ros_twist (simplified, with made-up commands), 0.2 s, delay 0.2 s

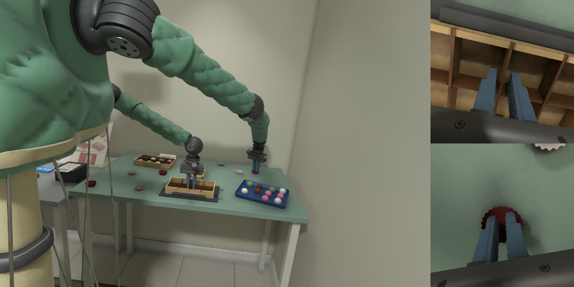R 928 -620 19, 0 0 -100, 47 88 0, 11. L 530 -312 33, -5 -1 -100, -12 99 0, 16. Base. Camera -492 -586 541, 95 16 -26, 19 -98 9

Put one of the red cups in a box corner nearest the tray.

right_twist: {linear: {x: -0.064, y: 0.042, z: 0.146}, angular: {x: 0.00, y: 0.00, z: 0.00}}
right_gripper: {position: 0.012}
left_twist: {linear: {x: -0.031, y: 0.132, z: 0.088}, angular: {x: 0.02, y: -0.03, z: -0.08}}
left_gripper: {position: 0.016}
cmd_vel: {linear: {x: 0.000, y: 0.000}, angular: {z: 0.00}}
